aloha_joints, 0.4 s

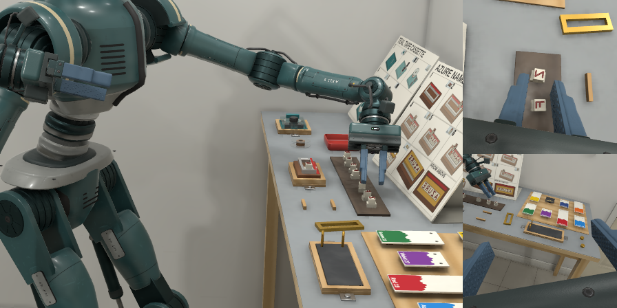R joints -9 32 73 142 -73 90 -38, 290 -345 315, 82 52 -24, 57 -72 39, 110. L joints 66 29 -61 52 -80 69 -64, 637 159 62, 17 -63 -76, -96 -27 0, 26. Torso joints 411. Base. Camera 930 -1292 554, -38 88 -29, 91 40 3
[1.152, 0.505, -1.069, 0.903, -1.401, 1.196, -1.118, 0.24, -0.149, 0.556, 1.274, 2.474, -1.269, 1.575, -0.660, 1.00, 0.411, 0.000, 0.000, 0.000]

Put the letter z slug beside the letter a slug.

[1.126, 0.452, -1.086, 0.872, -1.431, 1.119, -1.082, 0.24, -0.149, 0.556, 1.274, 2.475, -1.269, 1.575, -0.660, 1.00, 0.411, 0.000, 0.000, 0.000]
